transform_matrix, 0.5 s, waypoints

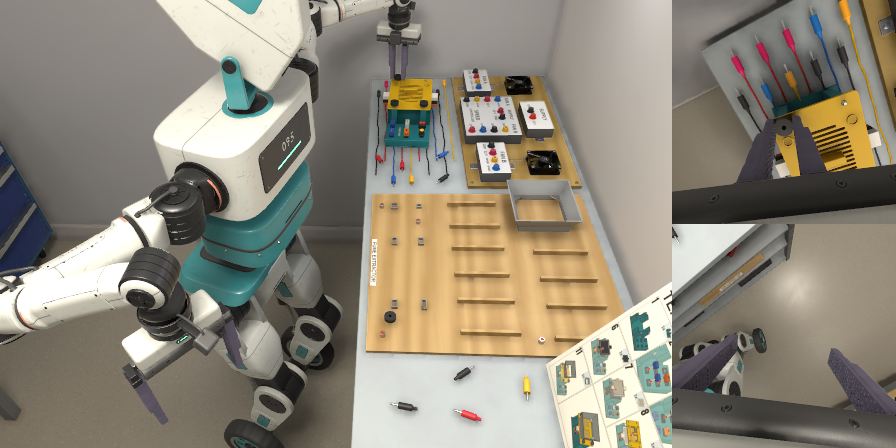R 219 -470 229, 0 0 -100, -40 -92 0, 128. L 117 762 102, 0 0 -100, 100 5 0, 24. Base. Camera 640 -770 993, -33 64 -69, 91 41 -6
right matrix: 0.917 -0.399 -0.001 0.219 -0.399 -0.917 0.002 -0.470 -0.002 -0.002 -1.000 0.229; gripper: 0.128
left matrix: -0.052 0.999 0.001 0.117 0.999 0.052 0.003 0.762 0.003 0.001 -1.000 0.102; gripper: 0.024
base: 0.000 0.000 0.000

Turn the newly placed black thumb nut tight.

left matrix: 0.520 0.854 0.003 0.118 0.854 -0.520 0.002 0.762 0.003 0.002 -1.000 0.102; gripper: 0.039
